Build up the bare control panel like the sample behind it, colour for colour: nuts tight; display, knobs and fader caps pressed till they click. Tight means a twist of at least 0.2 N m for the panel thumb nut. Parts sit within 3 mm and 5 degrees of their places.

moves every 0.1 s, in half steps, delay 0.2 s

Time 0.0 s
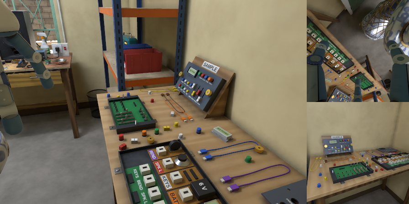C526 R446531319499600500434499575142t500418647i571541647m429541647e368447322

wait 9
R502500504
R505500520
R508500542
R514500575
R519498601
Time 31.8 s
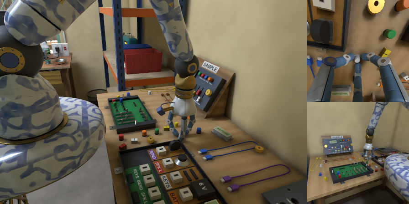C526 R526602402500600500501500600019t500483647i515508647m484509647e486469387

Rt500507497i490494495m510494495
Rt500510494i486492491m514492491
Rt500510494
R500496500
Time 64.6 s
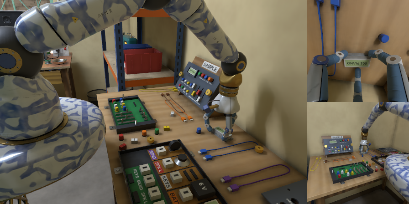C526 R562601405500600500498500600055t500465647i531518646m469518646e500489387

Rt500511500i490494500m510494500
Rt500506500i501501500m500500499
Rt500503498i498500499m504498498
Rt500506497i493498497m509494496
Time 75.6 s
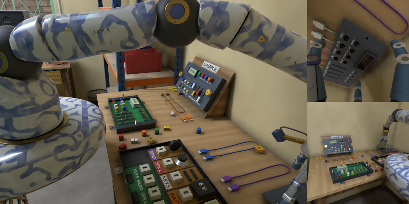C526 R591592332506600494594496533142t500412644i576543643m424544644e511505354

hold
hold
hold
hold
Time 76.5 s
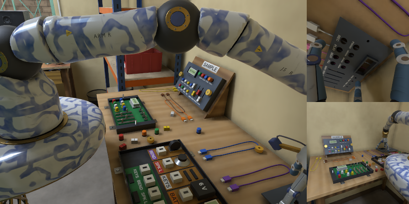C526 R591597332507600494594495533142t500412644i576543643m424544644e512508354

Rt500513502i490495503m511493502
Rt500508501
Rt500493498i491495501m504497501
Rt500493499i495497502m507496503
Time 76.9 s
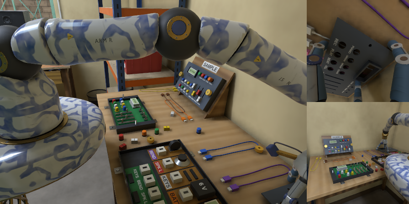C526 R590601332507600494594496533142t500421646i570540646m430541645e512511354

Rt500501502i488493504m514492505
Rt500511504i481490505m522489505
Rt500512504i479490505m523488505
hold
R497498499m523489505
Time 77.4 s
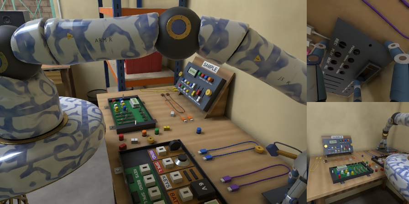C526 R591601332507600494594496533139t500420646i567535647m432537646e512511354

R495486498m523490504
R491468500
R481442502i479493503
R470430511e481422531
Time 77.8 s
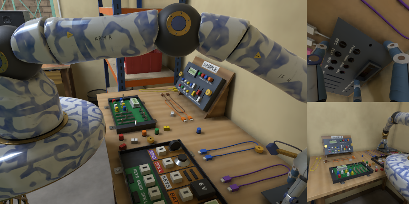C526 R590599332506600494594496533138t500420647i567534647m433536647e512509354

R451442537e470410551
R433464565498500501500
R422482581
R421494583i478494504
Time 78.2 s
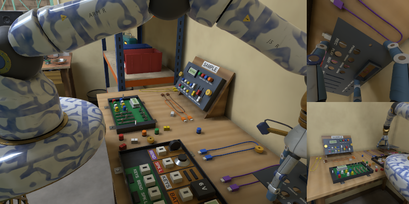C526 R581587338507600494594495533138t500420647i567534647m433536646e507493360

R422500585
R423500587
R423500587
R425500586
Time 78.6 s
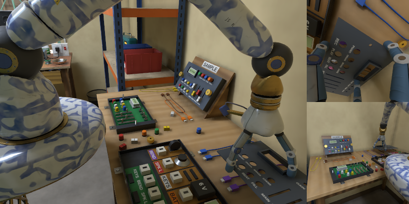C526 R564586356507600494594495533138t500420647i567535647m433536646e497476373

R424498584
R424498584
R424500584
R424500584e447480552
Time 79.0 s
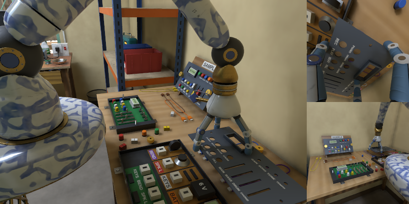C526 R548586375507600494594495533138t500420647i567535647m433536646e487467384

R424500584t500508502m523492504
R424500584
R424500584
R424498584
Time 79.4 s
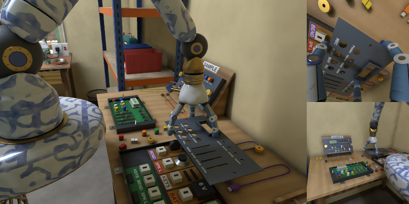C526 R531586393507600494594495533138t500420647i567535647m433536647e475462395

R424498584i477494504
R424500584
R424500584
R424500584
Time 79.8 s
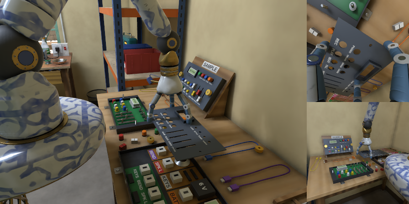C526 R514586412507600493594495533138t500421647i567535647m433537646e462460403

R422500585
R424500584
R424500584e437514535
R424500584e438518532
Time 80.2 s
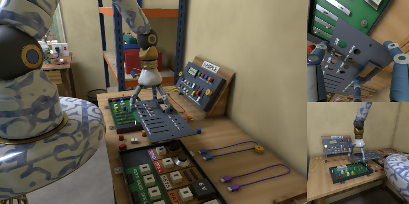C526 R497587431507600493594496533138t500421647i567535647m433537646e450460410

R423504583i477495504
R424508580
R432514574
R442518566
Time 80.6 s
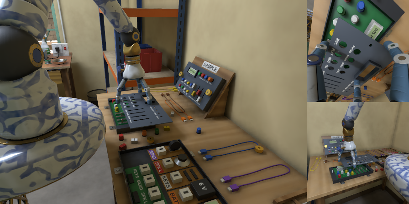C526 R481587449507600493594495533138t500421647i567536647m433537646e436464417

R456518548
R470512531
R487506515
R497500503t501507502m524493504
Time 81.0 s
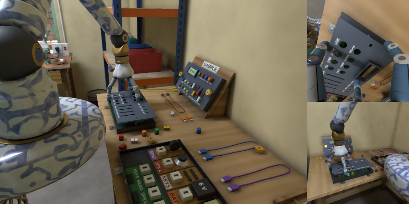C526 R469591462507599493594496533138t500421647i567536647m433537646e428470423

hold
R501498497498500501500
Rt501507502
R500500500t501507502
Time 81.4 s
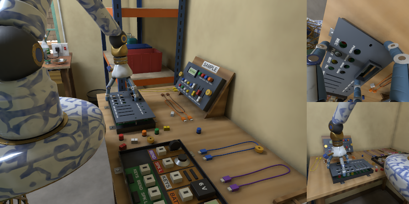C526 R468592463507600493594496533138t500421647i567536647m433537646e428471424

Rt501507502
R499502498499498498500t501507502
R498506496t501507502i476495504
R497508499t501507502
R498508501t501507502
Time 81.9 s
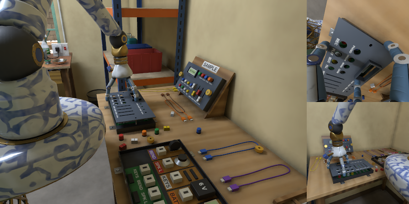C526 R468592463507599493594496533138t500421647i567536647m433537646e428471424

Rt501507502
R499502498t501506502
Rt501506502
R503502501t501506502
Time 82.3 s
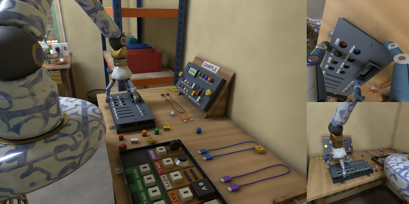C526 R468594463507599493594495534138t500421647i567536647m433537646e428472425

Rt501506502
R500500500t501506502
R499500498t501507502
Rt501506502
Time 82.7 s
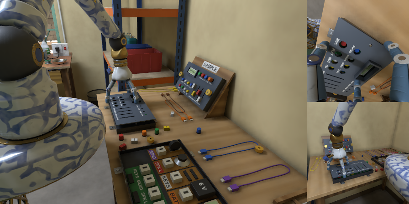C526 R468594463507599493594495534138t500421647i567536647m433537646e428472425

Rt501506502
Rt501506502
Rt501506502
R500504500t501506501
R500508500t501506501
R500510500t501506501
R500510500t501506502
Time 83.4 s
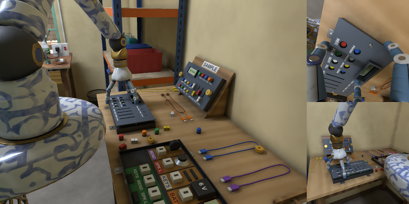C526 R468595463507599493594495534138t500421647i567536647m433537646e428473425

R500510500t501506502
R502510499t501506502
Rt501506502
R500502500497500499500t501506502
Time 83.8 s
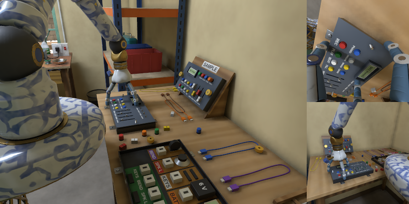C526 R468597463507599493594496534138t500421647i567536647m433537646e428474426

Rt501506502
Rt501506502
R502502499500500500500t501504502i482494504m519493504
Rt500502501i493499502m507498502
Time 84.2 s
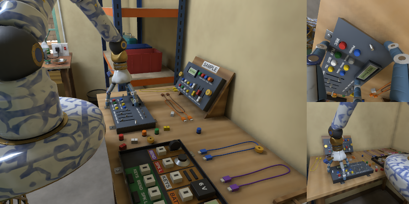C526 R468598463508599492594496534138t500421647i567536647m433537647e428475427

Rt500500499i500501500m500501500
Rt500499500i501501500m499501500
Rt500499500i501501500m499501500
Rt500498500i501501500m499501500
Rt500496498i504503499m495503499
Ri504504499m495505499
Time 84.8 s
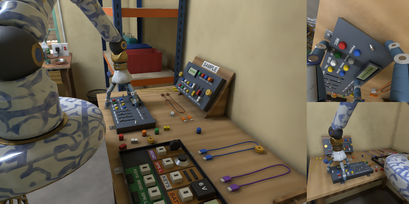C526 R468598463508599492594495534142t500418646i570537647m431538646e428475427

Rt500498499i503504499m496505499
Rm499502499
Rm501500500
hold
hold
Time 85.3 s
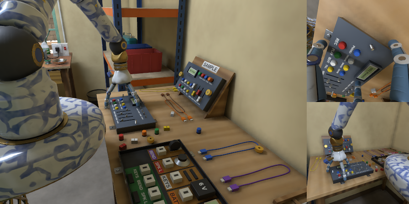C526 R468598463508599492594496534142t500415645i574542645m426543645e428475427

hold
R500498500
R499480498501500502500
R499462498503500503500
R501452497508500507500
R502452499512500512500
R502470499511500510500
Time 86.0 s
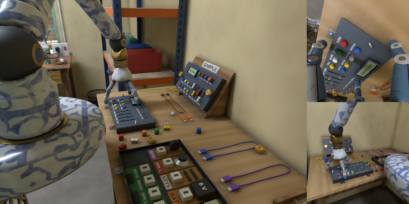C526 R468594463507600493594496534142t500415645i574542645m426543645e429472425

R502490499
hold
hold
hold
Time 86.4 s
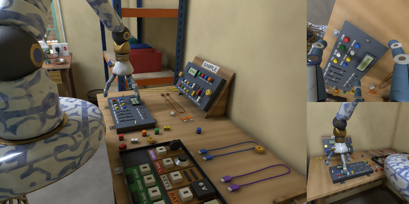C526 R468588463500600500594500534142t500415645i574542645m426543645e433465419

Rt500501501i499500500m501499501
Rt500502501i498500501m502499501
Rt500503501i498499501m503498501
Rt500502501i498499501m502499501
Rm501499501
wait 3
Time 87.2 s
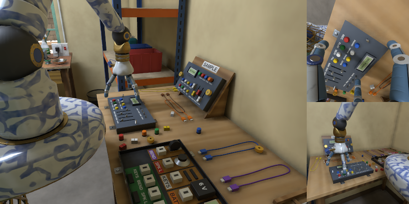C526 R468588463500600500594500534142t500418646i571541646m429541646e433465419

R517500488500478500500t500506500i495497500m505497500
R537500475500458500500t500511500i490494500m509495500
R565500460499452498500t500512500i490494500m510494500
R587500446499450498500t500510500i490494500m510495500e559492480
R600500435499450498500t500507500i490494500m510495500
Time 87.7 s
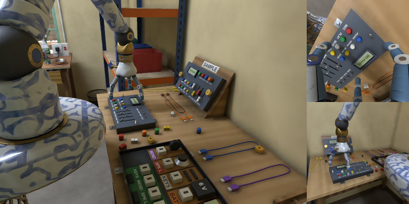C526 R474588459500600500585500552132t500426647i564537647m436537647e437465418

R605500431499450498500t500505500i490494500m510495500
R609500429499450498500t500505500i490494500m509494500
R609500431499452498500t500506500i490494500m509494500
R609500431499452498500t500507500i490494500m510494500
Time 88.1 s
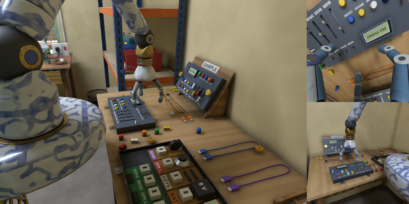C526 R495588445501600500560499580107t500436647i552530647m448531647e452463412

R607500430498450496500t500508500i490494500m510494500
R605500431497450497500t500509500i490494500m510494500
R605500431497450497500t500509500i489494500m510494500
R608500432499450498500t500509500i489494500m511494500
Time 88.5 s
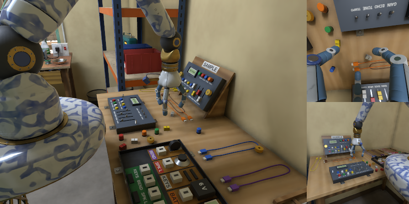C526 R519588430502600500526499597083t500444647i540523647m459523647e469464403

R607502430499452498500t500510500i489494500m511494500e563528454
R607500430498452496500t500512500i490495500m511494500
R606500433498450496500t500512500i495497500m505497500
R607500430498450496500t500513500i497498500m504497500
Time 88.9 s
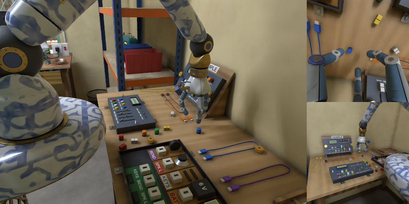C526 R543588414502600500489500599056t500456647i527516647m472516647e484470392

R607500430498452496500t500506499i498499499m502499499
R607500430498452496500t500503499i493496498m508496498
R605502431497450497500t500503500i499500500m501500500
R600506435497450497500t500502499i498499499m502499499
